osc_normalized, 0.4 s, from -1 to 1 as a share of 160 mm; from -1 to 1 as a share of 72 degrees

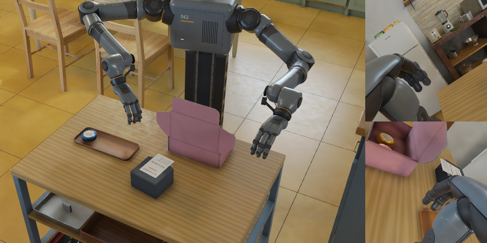R 539 -187 104, 3 4 -100, 68 73 5, 70, tips 17 3 124, 27 90 125, 6 90 125, -16 90 121. L 740 352 194, 43 -21 -88, -85 22 -47, 58, tips 17 -10 124, 27 -84 125, 6 -84 125, -16 -84 121. Base. Camera 2045 381 1278, -78 -18 -60, -24 97 2

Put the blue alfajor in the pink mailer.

[0.247, -0.519, -0.025, -0.013, 0.015, 0.041, -0.46, 0.000, 0.000, 0.000, 0.000, 0.000, 0.000, 0.000, 0.000, 0.000, 0.000, 0.000, 0.000, 0.000, 0.000, 0.000, 0.000, 0.000, 0.000, -0.20, 0.000, 0.000, 0.000, 0.000, 0.000, 0.000, 0.000, 0.000, 0.000, 0.000, 0.000, 0.000, 0.000, 0.000, 0.000]
